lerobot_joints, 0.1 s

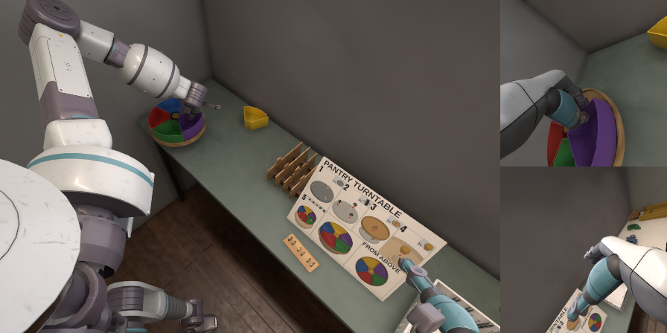R joints 73 38 -35 133 43 -93 113, 610 -45 586, 41 74 -54, 88 -48 1, 119, tips 21 -14 152, 30 130 154, 6 130 154. L joints 64 118 -100 115 44 -69 103, 115 831 120, -33 4 -94, -3 -100 -3, 0, tips 21 -47 153, 33 -65 155, 8 -66 154. Torso joints 560. Base. Camera 303 -108 1024, 4 57 -82, 100 -9 -1
{"right_j1.pos": 72.8, "right_j2.pos": 37.7, "right_j3.pos": -34.6, "right_j4.pos": 133.1, "right_j5.pos": 42.9, "right_j6.pos": -93.0, "right_j7.pos": 112.9, "right_grip.pos": 100, "right_thumb_x.pos": 21.3, "right_thumb_y.pos": -13.6, "right_thumb_z.pos": 151.9, "right_index_x.pos": 29.9, "right_index_y.pos": 129.7, "right_index_z.pos": 153.6, "right_middle_x.pos": 5.8, "right_middle_y.pos": 130.3, "right_middle_z.pos": 154.5, "left_j1.pos": 63.8, "left_j2.pos": 118.1, "left_j3.pos": -99.6, "left_j4.pos": 115.1, "left_j5.pos": 44.1, "left_j6.pos": -68.9, "left_j7.pos": 103.3, "left_grip.pos": 0, "left_thumb_x.pos": 20.7, "left_thumb_y.pos": -47.4, "left_thumb_z.pos": 152.6, "left_index_x.pos": 33.4, "left_index_y.pos": -64.9, "left_index_z.pos": 154.6, "left_middle_x.pos": 8.0, "left_middle_y.pos": -65.6, "left_middle_z.pos": 154.1, "t1.pos": 560.3, "forward.pos": 0.0, "left.pos": 0.0, "turn_left.pos": 0.0}

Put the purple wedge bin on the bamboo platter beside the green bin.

{"right_j1.pos": 72.8, "right_j2.pos": 37.7, "right_j3.pos": -34.6, "right_j4.pos": 133.1, "right_j5.pos": 43.0, "right_j6.pos": -93.0, "right_j7.pos": 112.9, "right_grip.pos": 100, "right_thumb_x.pos": 21.2, "right_thumb_y.pos": -13.5, "right_thumb_z.pos": 151.9, "right_index_x.pos": 30.0, "right_index_y.pos": 129.5, "right_index_z.pos": 153.6, "right_middle_x.pos": 5.7, "right_middle_y.pos": 130.2, "right_middle_z.pos": 154.5, "left_j1.pos": 63.7, "left_j2.pos": 117.3, "left_j3.pos": -100.5, "left_j4.pos": 114.6, "left_j5.pos": 43.5, "left_j6.pos": -68.4, "left_j7.pos": 104.3, "left_grip.pos": 0, "left_thumb_x.pos": 20.6, "left_thumb_y.pos": -46.4, "left_thumb_z.pos": 152.6, "left_index_x.pos": 33.4, "left_index_y.pos": -65.9, "left_index_z.pos": 154.6, "left_middle_x.pos": 7.0, "left_middle_y.pos": -65.6, "left_middle_z.pos": 154.1, "t1.pos": 560.3, "forward.pos": 0.0, "left.pos": 0.0, "turn_left.pos": 0.0}
